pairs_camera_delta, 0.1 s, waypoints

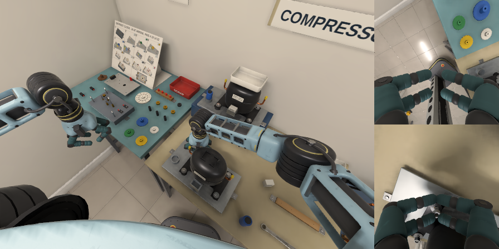R 50 116 717, 0 59 81, 99 12 -9, 0, tips 19 -6 109, 19 7 108, -19 10 108, -19 -10 108. L -317 53 527, 0 60 80, 90 -36 27, 14, tips 19 15 109, 19 -15 109, -19 -15 109, -19 15 109. Base. Camera 1492, 0 -59 -81

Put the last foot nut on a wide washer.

R: position x=+0 y=+4 z=+3 rotation rx=+0.0 ry=+0.5 rz=+0.2 thumb thumb_x=+0 thumb_y=+1 thumb_z=-1 index index_x=+0 index_y=-1 index_z=-1 middle middle_x=+0 middle_y=-3 middle_z=-2 ring ring_x=+0 ring_y=+2 ring_z=-1 | L: position x=+0 y=+1 z=+0 grip=+1 thumb thumb_x=+0 thumb_y=+0 thumb_z=+0 index index_x=+0 index_y=+0 index_z=+0 middle middle_x=+0 middle_y=+0 middle_z=+0 ring ring_x=+0 ring_y=+0 ring_z=+0 | base forward=+0 left=+0 turn_left=+0.0
